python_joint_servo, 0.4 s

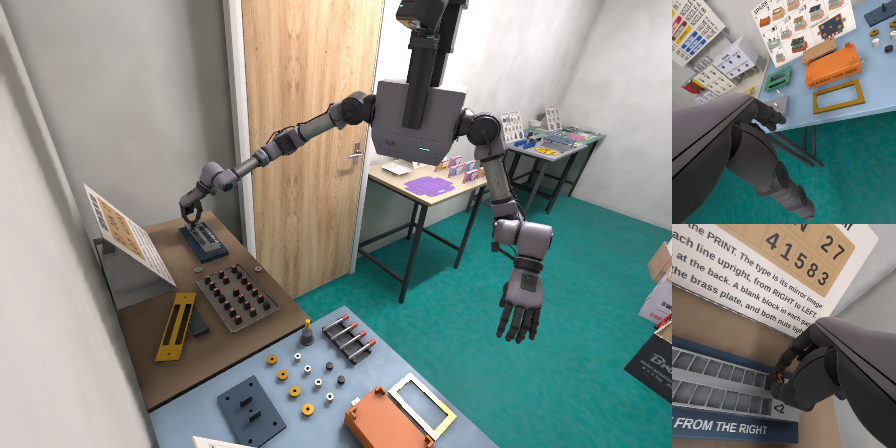R joints -9 58 63 44 -34 35, 357 -778 83, 1 0 -100, 70 -71 1, 3, tips 15 33 124, 21 59 125, 5 44 63, -12 42 56, -28 40 51. L joints 3 30 117 25 -80 13, 487 385 198, 0 0 -100, -100 0 0, 96, tips 15 12 123, 26 -105 124, 5 -106 125, -16 -106 122, -40 -102 103. Torso joints 594. Base. Camera 1214 162 795, -81 -29 -51, -38 92 8
right.servo_j([-0.158, 1.019, 1.101, 0.762, -0.594, 0.612])
right.gripper.move(0.003)
right.move_thumb(0.015, 0.033, 0.124)
right.move_index(0.021, 0.059, 0.125)
right.move_middle(0.005, 0.044, 0.063)
right.move_ring(-0.012, 0.042, 0.056)
right.move_little(-0.028, 0.040, 0.051)
left.servo_j([0.057, 0.528, 2.036, 0.440, -1.396, 0.233])
left.gripper.move(0.096)
left.move_thumb(0.015, 0.012, 0.123)
left.move_index(0.026, -0.105, 0.124)
left.move_middle(0.005, -0.106, 0.125)
left.move_ring(-0.016, -0.106, 0.122)
left.move_little(-0.040, -0.102, 0.103)
torso.move(0.594)
base.move(0.000, 0.000, 0.000)

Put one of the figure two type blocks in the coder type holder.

right.servo_j([-0.130, 0.994, 1.071, 0.747, -0.590, 0.585])
right.gripper.move(0.000)
right.move_thumb(0.016, 0.042, 0.121)
right.move_index(0.021, 0.050, 0.122)
right.move_ring(-0.011, 0.041, 0.056)
right.move_little(-0.027, 0.039, 0.052)
